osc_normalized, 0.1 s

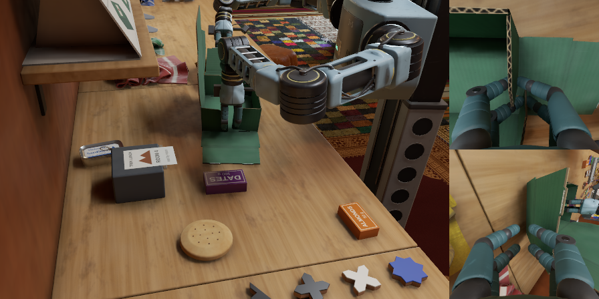R 449 -266 895, 0 71 -70, 0 70 71, 12, tips 19 -14 131, 19 15 131, -19 14 131, -19 -14 131. L 433 95 828, 0 0 -100, -1 100 0, 0, tips 19 -5 124, 19 -18 129, -19 -7 126, -19 8 126. Base. Camera 486 1124 1396, -3 -85 -53, -100 2 3

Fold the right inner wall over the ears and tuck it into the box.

[-0.018, 0.071, 0.036, -0.009, 0.000, 0.001, 0.77, 0.000, 0.000, 0.000, 0.000, 0.000, 0.000, 0.000, 0.000, 0.000, 0.000, 0.000, 0.000, 0.000, 0.000, 0.000, 0.000, 0.000, 0.000, 1.00, 0.000, 0.000, 0.000, 0.000, 0.000, 0.000, 0.000, 0.000, 0.000, 0.000, 0.000, 0.000, 0.000, 0.000, 0.000]
